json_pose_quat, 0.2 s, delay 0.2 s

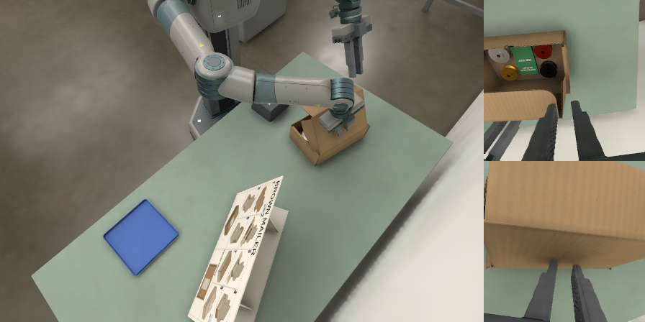R 721 75 139, 0 34 -94, -1 94 34, 22. L 597 209 230, 56 -6 -83, -4 99 -9, 22. Base. Camera 1050 -484 1000, -42 21 -88, 52 85 -5
{"right": {"position": [0.721, 0.075, 0.139], "rotation": [0.001, 0.005, -0.985, -0.174], "gripper": 0.022}, "left": {"position": [0.597, 0.209, 0.230], "rotation": [0.292, -0.031, 0.955, -0.039], "gripper": 0.022}, "base": [0.000, 0.000, 0.000]}

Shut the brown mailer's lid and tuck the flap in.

{"right": {"position": [0.721, 0.074, 0.138], "rotation": [0.003, 0.005, -0.985, -0.174]}, "left": {"position": [0.597, 0.124, 0.223], "rotation": [0.217, -0.019, 0.975, -0.049]}}
